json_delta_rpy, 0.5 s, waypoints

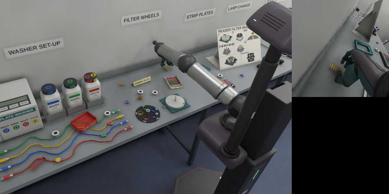R 784 -105 24, 21 -1 -98, -3 -100 0, 13, tips 17 27 107, 17 67 108, 7 43 74, -10 40 66, -21 39 60. Base. Camera -414 889 1007, 63 -44 -64, -53 -85 6

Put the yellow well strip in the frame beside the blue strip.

{"arm": {"position": {"x": 0.1, "y": 0.6, "z": -18.9}, "rotation": {"roll": 0.0, "pitch": -0.1, "yaw": 0.0}, "thumb": {"thumb_x": 0.0, "thumb_y": -0.1, "thumb_z": -0.3}, "index": {"index_x": 0.1, "index_y": 0.5, "index_z": -0.1}, "middle": {"middle_x": 0.0, "middle_y": 0.0, "middle_z": 0.1}, "ring": {"ring_x": 0.0, "ring_y": -0.1, "ring_z": -0.1}, "little": {"little_x": 0.2, "little_y": 0.0, "little_z": 0.0}}, "base": {"forward": 0.0, "left": 0.1, "turn_left": 0.0}}
